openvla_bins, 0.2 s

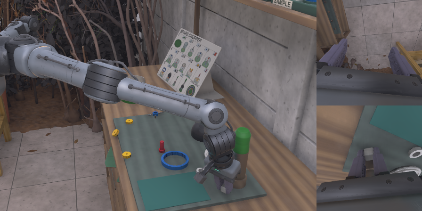R 205 249 1029, 20 75 64, -76 -29 58, 21. L -624 -208 1704, 0 89 45, -100 -1 2, 94. Base. Camera 716, 0 -89 -45

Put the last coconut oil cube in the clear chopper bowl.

127 112 120 128 128 128 56 128 128 128 128 128 128 255 128 128 128
